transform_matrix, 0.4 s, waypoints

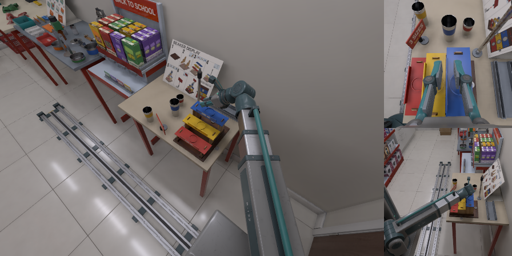R 500 537 1046, -4 73 -68, 100 6 0, 20. Base. Camera 11 216 1638, 45 37 -81, 64 -77 0
matrix: -0.041 0.998 -0.039 0.500 0.683 0.057 0.729 0.537 0.730 0.003 -0.684 1.046; gripper: 0.020
base: 0.000 0.000 0.000

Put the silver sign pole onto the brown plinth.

matrix: -0.215 0.969 -0.118 0.541 0.854 0.246 0.459 0.572 0.474 -0.002 -0.880 1.124; gripper: 0.033
